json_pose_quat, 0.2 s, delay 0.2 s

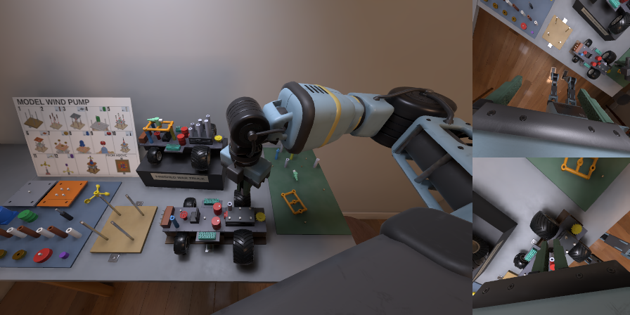R 428 -136 157, 0 -1 -100, -86 -51 0, 11. L 367 225 464, 0 0 -100, 0 -100 0, 110. Base. Head -20 45. Camera 190 -28 535, 67 -24 -71, -34 -94 0
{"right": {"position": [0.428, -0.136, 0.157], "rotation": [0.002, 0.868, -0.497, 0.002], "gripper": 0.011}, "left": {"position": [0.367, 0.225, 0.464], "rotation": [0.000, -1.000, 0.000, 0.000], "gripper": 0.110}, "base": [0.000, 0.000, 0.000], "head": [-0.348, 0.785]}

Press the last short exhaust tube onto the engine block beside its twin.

{"right": {"position": [0.390, -0.086, 0.156], "rotation": [0.002, 0.868, -0.497, 0.000], "gripper": 0.000}}
